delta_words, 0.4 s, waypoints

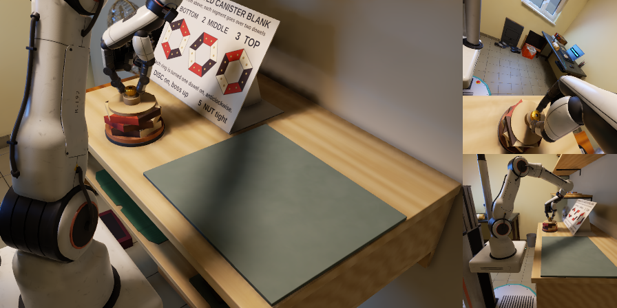R -236 534 1046, 0 100 -2, -100 0 -1, 11, tips 22 42 177, 22 86 178, 9 63 99, -14 59 89, -30 57 80. Base. Camera 661, 1 57 82, 100 -2 0

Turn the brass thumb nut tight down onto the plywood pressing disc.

R left 1 near 1 tipaway 0 open 4t488498500i512502500m500500499r500500499l500500500 B500500500
